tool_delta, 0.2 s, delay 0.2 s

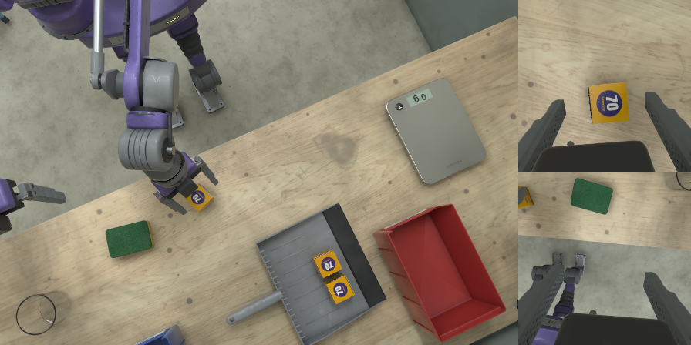R -345 651 29, 0 100 0, -91 0 -41, 80. L -119 882 71, 21 95 -23, -72 0 -69, 80. Camera 972, 1 99 13, 100 -1 0

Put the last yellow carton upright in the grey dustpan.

R500500500 L491504499500499499500
